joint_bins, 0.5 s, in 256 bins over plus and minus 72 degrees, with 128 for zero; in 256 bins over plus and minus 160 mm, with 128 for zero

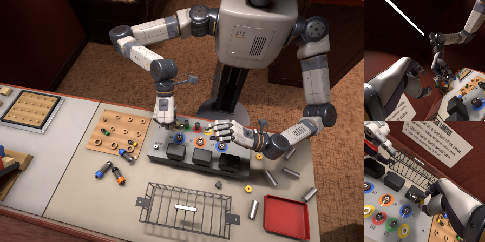R joints 79 67 -68 123 65 -72 55, 527 -237 195, 5 13 -99, 100 7 6, 6, tips 15 31 125, 17 59 127, 7 45 63, -10 43 56, -22 42 51. L joints 51 23 -49 89 140 -40 -90, 548 -91 244, 17 -91 -39, 17 42 -89, 24, tips 15 -20 124, 15 -74 125, 6 -43 74, -10 -40 66, -21 -39 60. Torso joints 662. Base. Camera 837 -103 854, -45 -14 -88, -23 97 -4

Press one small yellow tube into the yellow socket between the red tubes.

135 105 126 121 124 114 146 0 128 123 130 126 133 130 128 127 131 128 127 130 129 127 130 128 128 128 128 128 128 128 63 128 128 128 128 128 128 128 128 128 128 128 128 128 128 128 129 128 128 128
